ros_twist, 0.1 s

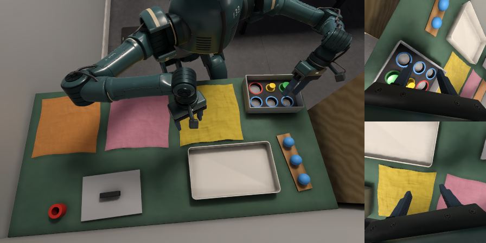R 368 -244 146, 18 0 -98, 0 -100 0, 70. L 425 165 116, 21 -44 -88, -9 -90 43, 60. Base. Camera 575 -362 798, -31 14 -94, 44 90 -1

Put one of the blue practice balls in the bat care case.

right_twist: {linear: {x: 0.000, y: 0.000, z: 0.000}, angular: {x: 0.00, y: 0.00, z: 0.00}}
right_gripper: {position: 0.070}
left_twist: {linear: {x: 0.032, y: -0.110, z: 0.020}, angular: {x: 0.25, y: -0.14, z: -0.12}}
left_gripper: {position: 0.060}
cmd_vel: {linear: {x: 0.000, y: 0.000}, angular: {z: 0.00}}
